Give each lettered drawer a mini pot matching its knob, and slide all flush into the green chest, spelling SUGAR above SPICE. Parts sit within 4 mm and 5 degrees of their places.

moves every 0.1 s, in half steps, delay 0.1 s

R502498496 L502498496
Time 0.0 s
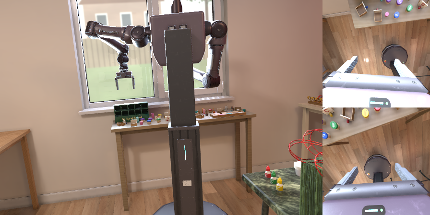C510 R539560699500600500600500493110e577528620 L432539688500600500600500493110e402438628

R501502498 L502502496
R503512499e498512504 L502510496e503510503
R503526499e498528504 L502524496e501526503
R502538496e498538504 L502536496e501538503
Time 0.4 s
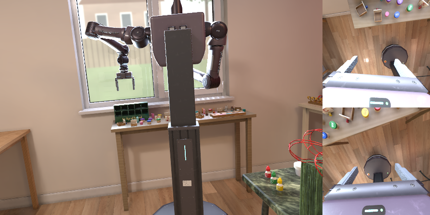C510 R539563699500600500600500493110e577531620 L432542688500600500600500493110e402441628

R501546498e499540502 L501544498e502540505
R503548499e499540502 L502548496e503538508
R503542497e499540502 L502542496e502536505
R502540496e499540502 L502540496e502538505
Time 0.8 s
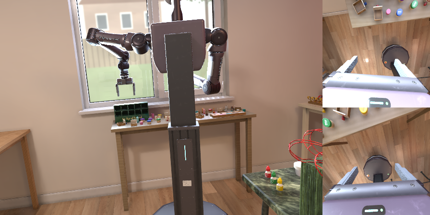C510 R539575699500600500600500493110e577540619 L432554688500600500600500493110e403450629

R502540496e498540504 L502538496e501538503
R501540498e498540504 L502538496e501540503
R503538499e498540504 L502536496e501540503
R503538499e498540504 L501538498e502538505
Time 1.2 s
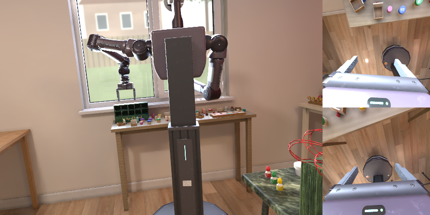C510 R539583699500600500600500493110e577549619 L432562688500600500600500493110e402460629

R501536498e498540504 L501536498e503538503
R501538498e498540504 L502538496e501538503
R501538498e498540504 L502538496e501538503
R502538496e498540504 L502536496e501538503
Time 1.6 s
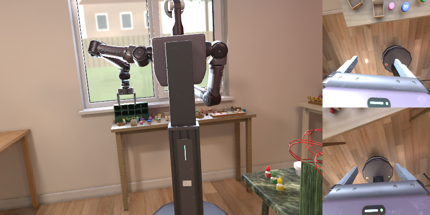C510 R539592699500600500600500493110e577559619 L432571688500600500600500493110e402469629

R502528496e497538505 L501528498e500538500
R503516499e497528505 L502516496e500526500
Le503506503
hold
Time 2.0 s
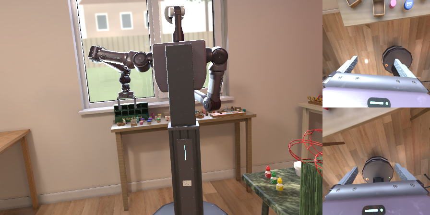C510 R539596699500600500600500493110e577565620 L432575688500600500600500493110e402474628

R502500496
hold
hold
hold
R505500503503500499500
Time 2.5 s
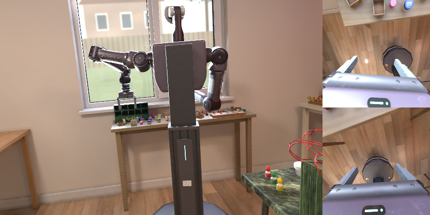C510 R539596699500600500600500493110e577564620 L432575688500600500600500493110e402474628

R512500512508498497500
R519500522511496494500
R525502531518496491500
R532502541523494489500
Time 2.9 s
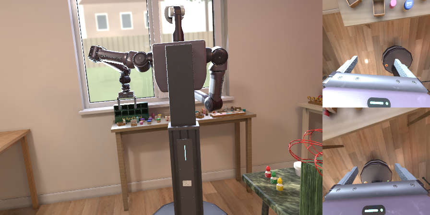C510 R542597704505599509600496495110e582564622 L432575688500600500600500493110e402474628

R538498551526492488500
R542496557528490487500
R546494559533486486500
R549492560533484486500
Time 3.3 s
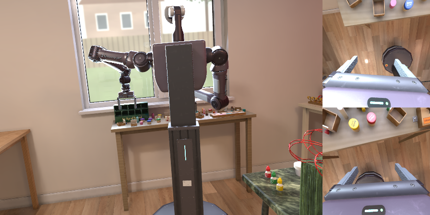C510 R553596718514593534599484502110e595562626 L432575688500600500600500493110e402474628

R553490562533482486500e571478524
R555492558530478487500e579470525
R559496549525476489500e582462523
R565498541522476490500e585454517
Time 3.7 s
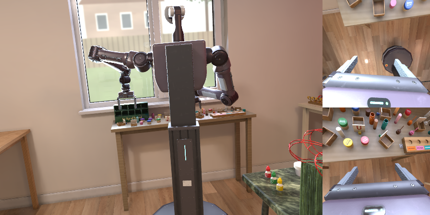C510 R563595730516583554596474512110e612556631 L432575688500600500600500493110e402474628

R572502529515474491500e586448513
R580506517508474493500e586440509
R591510503501478494500e582434503
R603514488494482495500e578430494
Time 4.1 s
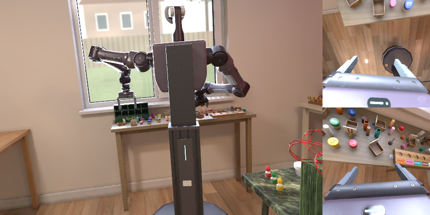C510 R581597734510578562590467528110e632542633 L432575688500600500600500493110e402474628

R614516473487486499500e574426488
R624516456482492501500e568424481
R631512440476498500500e560424475
R633506427472504503500e552424469
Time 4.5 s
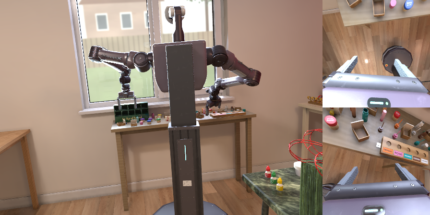C510 R608600725507586551588470538110e648525627 L432575688500600500600500493110e402475628

R632500415472512504500e545424464
R628494405469516505500e536434460
R618488398470520508500e528440458
R606482395472524509500e522446457
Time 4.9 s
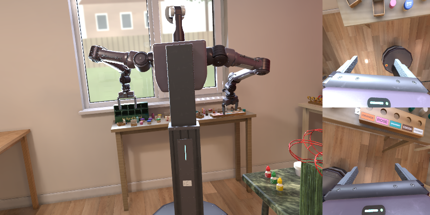C510 R637599704507595530593483533110e657509617 L432575688500600500600500493110e402474628

R592478397474526508500e517450459
R577476401477526507500e511458461
R563474410479526508500e508466464
R549476419481524509500
